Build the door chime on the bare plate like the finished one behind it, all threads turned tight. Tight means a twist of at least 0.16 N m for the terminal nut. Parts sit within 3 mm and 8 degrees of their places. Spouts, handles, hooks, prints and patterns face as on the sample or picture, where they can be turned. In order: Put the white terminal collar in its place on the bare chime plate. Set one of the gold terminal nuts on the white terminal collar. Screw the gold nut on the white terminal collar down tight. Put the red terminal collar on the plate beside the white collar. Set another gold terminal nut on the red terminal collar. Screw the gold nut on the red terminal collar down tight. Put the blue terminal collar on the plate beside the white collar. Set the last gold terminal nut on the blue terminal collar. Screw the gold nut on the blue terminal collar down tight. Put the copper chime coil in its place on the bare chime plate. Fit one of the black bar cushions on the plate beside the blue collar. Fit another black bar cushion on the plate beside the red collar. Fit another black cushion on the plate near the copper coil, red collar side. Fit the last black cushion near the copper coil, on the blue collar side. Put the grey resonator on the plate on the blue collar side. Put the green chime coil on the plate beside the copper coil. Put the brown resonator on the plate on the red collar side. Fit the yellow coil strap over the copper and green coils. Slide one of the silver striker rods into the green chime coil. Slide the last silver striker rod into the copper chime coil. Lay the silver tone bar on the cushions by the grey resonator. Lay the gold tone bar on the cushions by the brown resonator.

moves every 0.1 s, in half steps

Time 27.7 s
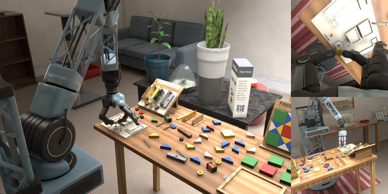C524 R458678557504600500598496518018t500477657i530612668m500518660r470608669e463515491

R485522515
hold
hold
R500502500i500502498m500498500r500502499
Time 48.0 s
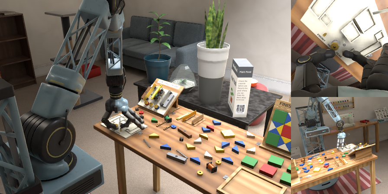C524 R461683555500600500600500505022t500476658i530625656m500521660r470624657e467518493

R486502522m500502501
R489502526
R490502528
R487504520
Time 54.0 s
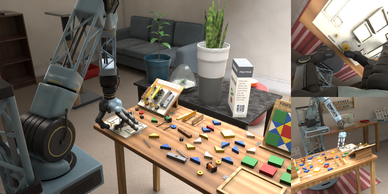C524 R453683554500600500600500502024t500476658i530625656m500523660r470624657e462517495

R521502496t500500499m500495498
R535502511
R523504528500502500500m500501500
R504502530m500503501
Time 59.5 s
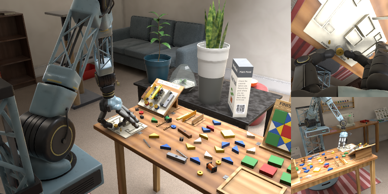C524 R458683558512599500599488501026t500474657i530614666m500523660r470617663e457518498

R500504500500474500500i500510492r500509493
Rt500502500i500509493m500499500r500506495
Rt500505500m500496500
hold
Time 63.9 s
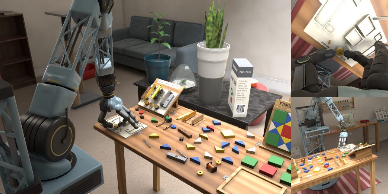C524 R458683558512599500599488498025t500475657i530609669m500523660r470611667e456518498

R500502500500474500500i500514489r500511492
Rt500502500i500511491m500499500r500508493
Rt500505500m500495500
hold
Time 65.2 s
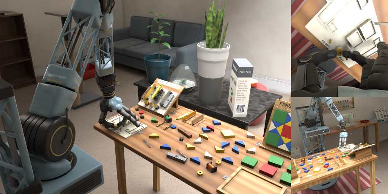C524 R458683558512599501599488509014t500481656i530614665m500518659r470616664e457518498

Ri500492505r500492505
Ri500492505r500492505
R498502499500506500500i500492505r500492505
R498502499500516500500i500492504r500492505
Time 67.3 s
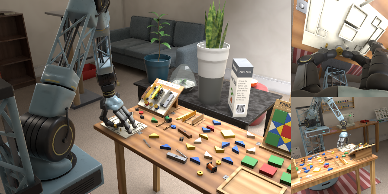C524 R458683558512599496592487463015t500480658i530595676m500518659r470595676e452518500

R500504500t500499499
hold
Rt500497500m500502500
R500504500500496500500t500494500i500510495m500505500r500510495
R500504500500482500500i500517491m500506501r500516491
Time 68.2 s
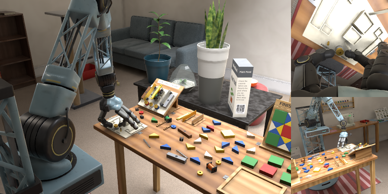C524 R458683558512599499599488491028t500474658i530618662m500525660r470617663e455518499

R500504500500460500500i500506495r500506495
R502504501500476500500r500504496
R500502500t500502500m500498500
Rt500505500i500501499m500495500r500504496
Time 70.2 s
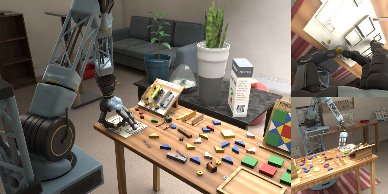C524 R458683558513599500599487498014t500480657i530597675m500518660r470599675e456518498

R497502501500528500500r500497501
R499502502499528502500i500498501r500496502
R499502502501528503500
R499504502501528503500
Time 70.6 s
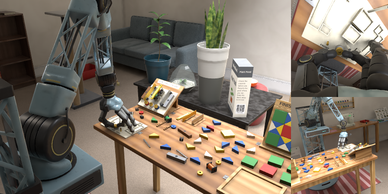C524 R458683558512599498598488482014t500480657i530595676m500517659r470595676e454518499

R499504502500528500500
R499504502500528500500
R499504502500522500500
R499504502499514502500
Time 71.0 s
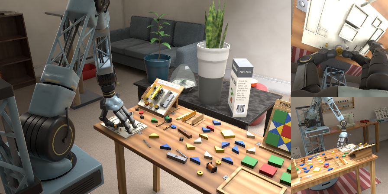C524 R458683558512599496593487465013t500480657i530595676m500517659r470594677e452518500

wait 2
R499504502t500513493m500479488
Rt500504498m500492497
R499502502t500499500m500499500
Rm500501500
Rt500499500
hold
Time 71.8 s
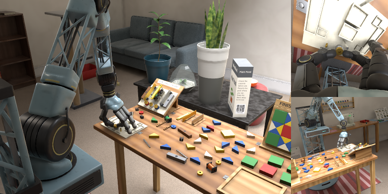C524 R458683558511599495592488463017t500479657i530595676m500519660r470594677e453518500

Rt500497500m500502500
R500504500500498500500t500494500i500510495m500505500r500510495
R500504500500482500500t500494500i500517491m500506500r500517491e509490484
R500504500500464500500t500497500i500519489r500519489
R502504501500454500500i500515489m500501500r500516489
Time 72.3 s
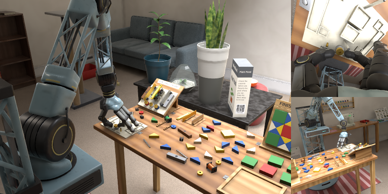C524 R458683558511599496596488475028t500474657i530610669m500525660r470610669e454518500

R500504500500454500500i500511491r500512490
R500504500502456501500i500510492r500510492
R500502500502460501500e517488477
R500502500501474498500i500504497
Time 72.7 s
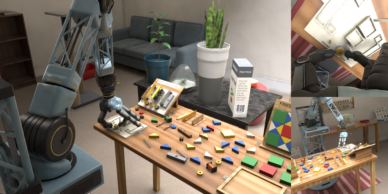C524 R458683558512599501599488505028t500473657i530624658m500524659r470624658e457518498

Rt500502501m500499501r500501499
R500502500500500500500t500505501m500496501
Rm500495500
Rt500504500m500495500
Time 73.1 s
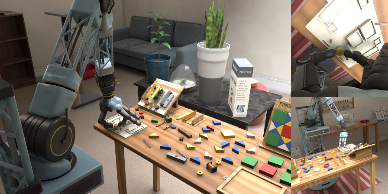C524 R458683558512599501599488509021t500477658i530625657m500522660r470623659e457518498

Rt500503500m500498500
Rt500503500m500500499
Rt500502498i500499501m500493497r500501499
Rt500508494i500496503m500482490r500498501
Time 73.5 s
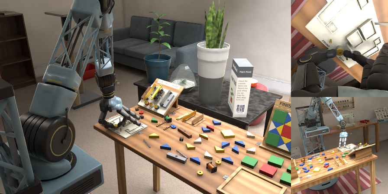C524 R458683558512599501599488509019t500479658i530625657m500521660r470623659e457518498

Rt500514490i500493506m500472483r500495504
Rt500516490i500492506m500471482r500492506
R497502501t500517491i500492506r500494505
Ri500492506m500471483r500496503
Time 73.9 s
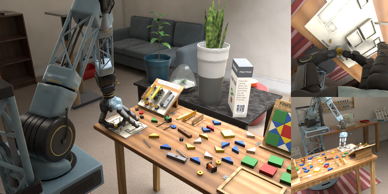C524 R458683558512599501599488509014t500481657i530615665m500518659r470610669e457518498

Ri500492505r500498501
Ri500492505m500471482
Rt500516490i500492505
Ri500492505r500496503
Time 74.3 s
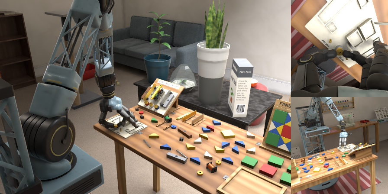C524 R458683558512599501599488509014t500481657i530605671m500518660r470608670e457518498

R497504501500506500500i500492505r500494503
R497502501500516500500i500494503r500496502
R497502501499524502500r500501499
R497502501499526502500
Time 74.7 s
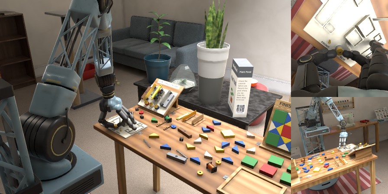C524 R458683558512599500599488498014t500481657i530598675m500518660r470601675e456518498

R499504502499528502500i500498501
R499504502500528500500e500492491
R499504502500528500500
R499504502502528501500
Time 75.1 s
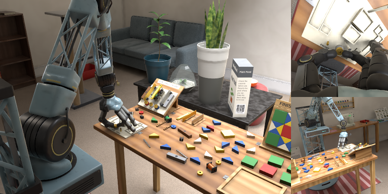C524 R458683558513599498597487480013t500481657i530596676m500518659r470603674e455518499

R499504502501528503500
R499504502499528502500
R499504502499524502500
hold
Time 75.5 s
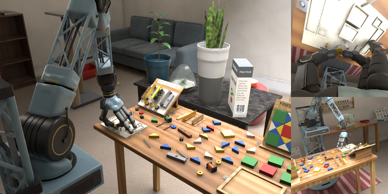C524 R458683558511599496593488464013t500481657i530596676m500517659r470603674e453518500

hold
R499504502500502500500
hold
hold
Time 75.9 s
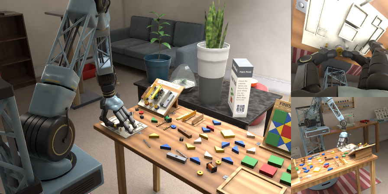C524 R458683558512599496592488464013t500481657i530596676m500517659r470603674e453518500

Rt500512493i500499500m500478488r500504497
R499502502t500504498m500492497r500502499
Rt500499500i500501500m500499500r500501500
Ri500501500m500501500
hold
Rt500499500r500499500
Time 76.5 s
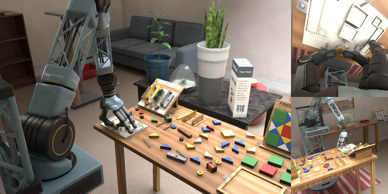C524 R457683558511599496592488463017t500479657i530596676m500520660r470603674e453518500

Rt500497500i500505497m500502500r500504498
R500504500500498500500t500494500i500513493m500504500r500510493
R500504500500482500500t500494500i500517490m500505500r500515490
R502504501500464500500t500497501i500516489m500504501r500513491
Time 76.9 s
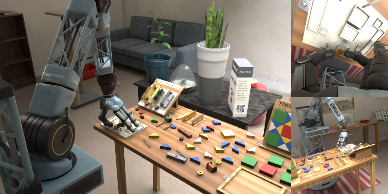C524 R457683558512599496595488471026t500474657i530610668m500524660r470614666e453518500

R503502499500456500500i500513490m500501501r500512491
R500504500500454500500i500511491
R500504500500456500500i500508494m500499500r500505495
R500504500500460500500i500505496r500503497e520490478
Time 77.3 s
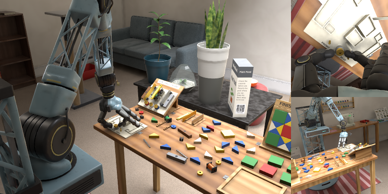C524 R458683558512599500599488502027t500474658i530624658m500524660r470622659e456518499

R500502500500474500500
R500502500t500502500m500498500r500502498
Rt500505500m500495500
Rm500495500
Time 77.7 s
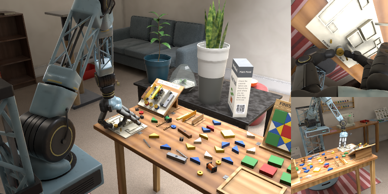C524 R458683558512599501599488510022t500476658i530622660m500522661r470624657e458518498

Rt500504500m500500499
Rt500503500
Rt500500499m500495498r500499501
Rt500505496i500499500m500486494r500495504
Rt500506496i500495504m500483493r500493506
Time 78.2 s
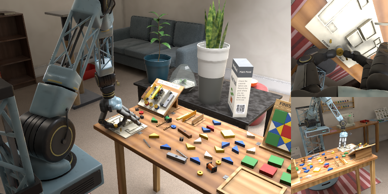C524 R458683558512599501599488509017t500479657i530619662m500519659r470622659e458518498

Rt500507496i500492506m500484493r500492506
Rt500509495i500494504m500483491r500492506
Rt500511494i500496503m500481490r500492506
Rt500512493m500478488r500492505
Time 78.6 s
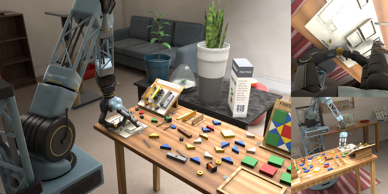C524 R458683558512599501599488509015t500480657i530607671m500518659r470612666e458518498

Rt500514492i500501499m500475486r500492505
Rt500515490m500473483r500492505
R497502501500506500500t500515491r500492504
R497502501500516500500t500517491i500497502m500471483r500492504
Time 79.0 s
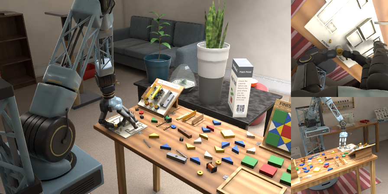C524 R458683558512599501599488508015t500480656i530608670m500518659r470604671e457518498

R497502501500524500500i500495503r500493504
R497502501499526502500
R497502501499528502500i500498501m500471482r500495503
R500502500502528501500i500498501
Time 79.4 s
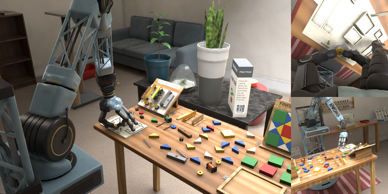C524 R458683558512599499599488492014t500481657i530603673m500518660r470597675e455518499

R499502502502528501500
R499504502499528502500
R499504502499528502500t500517490i500498501
R499504502500528500500
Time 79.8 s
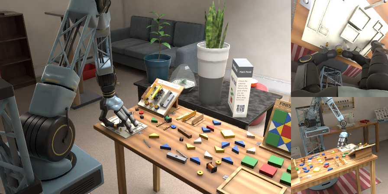C524 R458683558512599497595488471013t500481657i530601674m500517659r470595676e453518500

R499504502500524500500
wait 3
R499504502t500509495m500485492
R499502502t500499500m500499500
Rm500500501
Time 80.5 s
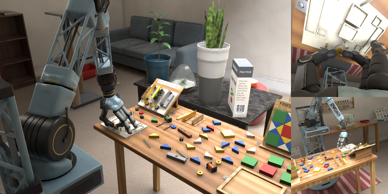C524 R458683558512599495592487464015t500479657i530601674m500518659r470595676e452518500

Rm500501500
Rt500499500
Rm500500499
Rt500495500i500502499m500504500r500502499
R500504500500498500500t500494500i500512492m500505500r500515492
R500504500500482500500i500518488m500506501r500517491e514490484
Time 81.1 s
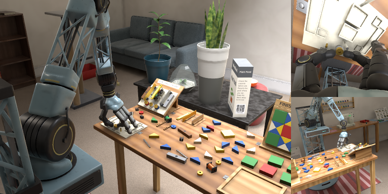C524 R458683558511599496592488464023t500475657i530604672m500522659r470599675e452518500

R500504500500466500500t500498500i500518487m500502500r500519488
R503502499500456500500i500512491r500516489
R500502500500454500500i500507494m500499500r500512490
R500502500500454500500r500508494
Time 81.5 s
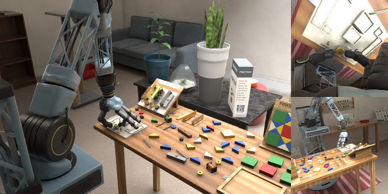C524 R458683558512599499599488490028t500473657i530623659m500524660r470620661e455518499

R502504501502460501500
R502504501502476501500i500504496r500502498
R500502500500490500500t500502501i500504496m500499501r500501499
Rt500505501m500496501
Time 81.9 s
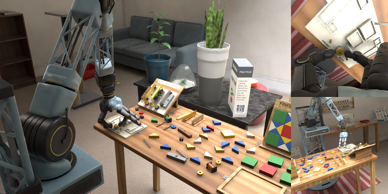C524 R458683558512599501599488509027t500474657i530621660m500524660r470624657e457518498

Rm500495500
Rt500504500m500495500
Rt500504500i500504496m500500499
hold
Rt500505496i500502498m500488494r500497503
